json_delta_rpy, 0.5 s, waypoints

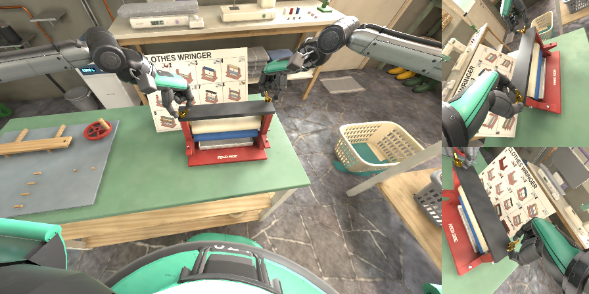R 557 -97 220, 0 0 -100, 68 74 0, 13, tips 13 27 124, 15 66 125, 6 44 74, -10 40 66, -22 39 59. L 460 167 220, 0 1 -100, -74 68 1, 13, tips 15 -27 124, 15 -67 125, 6 -43 74, -10 -40 66, -21 -39 60. Base. Head 6 50. Camera 113 8 545, 57 7 -82, 11 -99 -1

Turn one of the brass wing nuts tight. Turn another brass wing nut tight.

{"right": {"position": {"x": -0.2, "y": 0.9, "z": 0.5}, "rotation": {"roll": 0.3, "pitch": 0.2, "yaw": -57.4}, "grip": 0.12, "thumb": {"thumb_x": 4.0, "thumb_y": 0.8, "thumb_z": 1.0}, "index": {"index_x": -0.1, "index_y": 0.0, "index_z": 0.4}, "middle": {"middle_x": -0.1, "middle_y": 0.0, "middle_z": 0.1}, "ring": {"ring_x": -0.1, "ring_y": 0.2, "ring_z": -0.3}, "little": {"little_x": 0.4, "little_y": 0.1, "little_z": -0.3}}, "left": {"position": {"x": -0.1, "y": 1.0, "z": 0.8}, "rotation": {"roll": -0.7, "pitch": -0.1, "yaw": -57.5}, "grip": 0.12, "thumb": {"thumb_x": -0.7, "thumb_y": -0.4, "thumb_z": -0.1}, "index": {"index_x": 1.0, "index_y": 2.1, "index_z": 0.0}, "middle": {"middle_x": -0.1, "middle_y": 0.1, "middle_z": 0.0}, "ring": {"ring_x": 0.0, "ring_y": 0.0, "ring_z": 0.3}, "little": {"little_x": 0.4, "little_y": 0.0, "little_z": -0.6}}, "base": {"forward": -0.1, "left": 0.0, "turn_left": 0.0}}
